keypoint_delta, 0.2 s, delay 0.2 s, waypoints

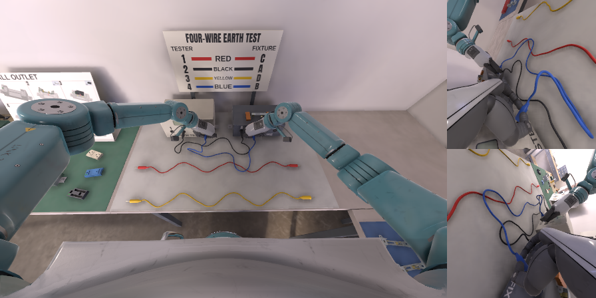R 140 552 444, 11 93 34, -99 12 -1, 2, tips 17 34 106, 19 57 108, 7 45 63. L -83 551 444, -10 94 33, -99 -12 3, 2, tips 18 -34 106, 18 -57 107, 7 -45 63. Base. Head -1 56. Camera 588, 0 83 56, 100 0 0

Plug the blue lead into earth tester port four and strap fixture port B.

R503498513488502504497500500t502519489i504482487m500500500 L496498514511501504502500501t504473481i506525480m500500500 B500500500 E499500
